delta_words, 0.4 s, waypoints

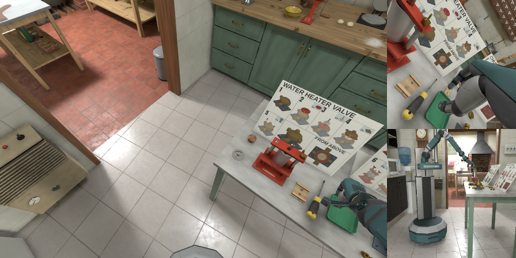R 500 652 153, 15 99 -7, 56 -3 83, 19, tips 15 23 124, 16 70 125, 6 44 74. Base. Head 102 56. Camera 1648, 0 83 56, 100 0 0

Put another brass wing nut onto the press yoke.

R right 79 down 91 near 92 tipnear 8 ccw 4 tipright 11 open 4t500498500i500503500m500500500 B500500500 E500500
